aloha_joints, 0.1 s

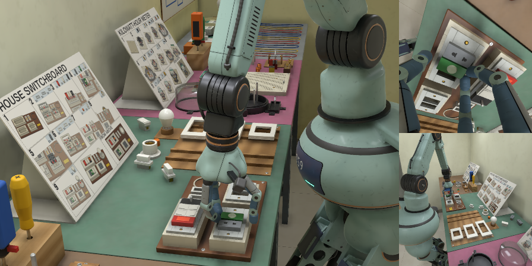R joints -32 29 123 -18 23 72, 335 205 58, 3 -5 -100, 92 -40 5, 41, tips 0 -65 146, 9 4 146, -9 4 146. Torso joints 285. Base. Camera 547 1079 611, -18 -90 -39, -98 21 -3
[-0.556, 0.499, 2.142, -0.319, 0.409, 1.259, 0.29, 0.000, -0.065, 0.146, 0.009, 0.004, 0.146, -0.009, 0.004, 0.146, 0.285, 0.000, 0.000, 0.000]

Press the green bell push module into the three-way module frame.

[-0.558, 0.499, 2.144, -0.319, 0.409, 1.261, 0.24, 0.000, -0.062, 0.147, 0.009, 0.001, 0.148, -0.004, 0.000, 0.147, 0.285, 0.000, 0.000, 0.000]
